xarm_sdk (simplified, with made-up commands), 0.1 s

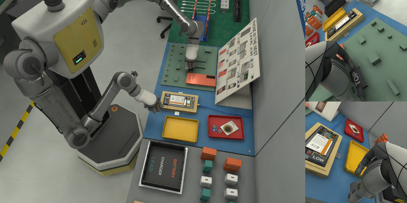R 441 42 874, 11 2 -99, 98 15 11, 9, tips 17 33 122, 18 69 123, 7 47 80, -11 43 71. L 434 440 813, -1 2 -100, -34 94 2, 29, tips 15 -19 122, 17 -82 124, 7 -47 80, -11 -43 71. Base. Camera 821 -462 1860, -34 45 -82, 84 53 -6
right.set_servo_cartesian([441.2, 42.3, 874.5, 173.8, -0.1, 98.8])
right.set_gripper_position(73)
right.move_thumb(16.8, 33.0, 122.1)
right.move_index(18.2, 68.9, 123.2)
right.move_middle(6.9, 47.3, 80.0)
right.move_ring(-10.8, 43.3, 71.2)
left.set_servo_cartesian([434.3, 439.6, 813.4, 178.9, 0.0, -160.0])
left.set_gripper_position(239)
left.move_thumb(14.6, -19.2, 122.0)
left.move_index(16.8, -82.1, 123.7)
left.move_middle(7.2, -47.1, 80.3)
left.move_ring(-10.7, -43.3, 70.9)
base.move(0.0, 0.0, 0.0)

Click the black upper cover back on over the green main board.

right.set_servo_cartesian([441.0, 42.3, 874.6, 173.8, 0.0, 98.8])
right.set_gripper_position(74)
right.move_thumb(16.5, 32.9, 122.1)
right.move_index(18.1, 69.0, 123.2)
right.move_middle(6.8, 47.7, 79.9)
right.move_ring(-10.8, 43.5, 71.0)
left.set_servo_cartesian([434.3, 439.3, 813.8, 178.9, 0.1, -160.0])
left.set_gripper_position(198)
left.move_thumb(15.6, -24.2, 122.0)
left.move_index(16.8, -77.1, 123.7)
left.move_ring(-10.7, -43.2, 70.4)
base.move(0.2, 0.1, 0.0)
